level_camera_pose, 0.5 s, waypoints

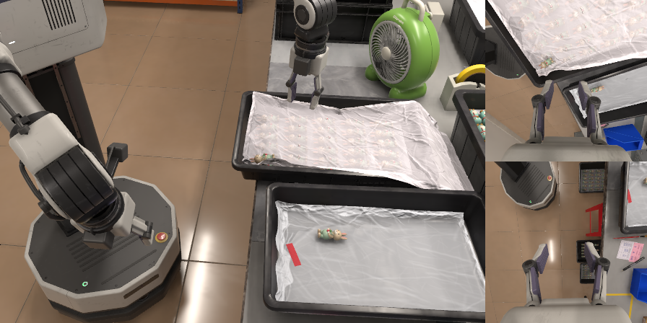R -193 601 433, 3 94 34, 100 0 -9, 64. L 140 645 855, -2 100 -2, 88 1 -48, 45. Camera 890, 0 71 71, 100 0 0
R452650358503594534600500491064 L535661464498600498588501452045

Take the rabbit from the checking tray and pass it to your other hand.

R464654368522587544589500455064 L536672446495600498546500411045
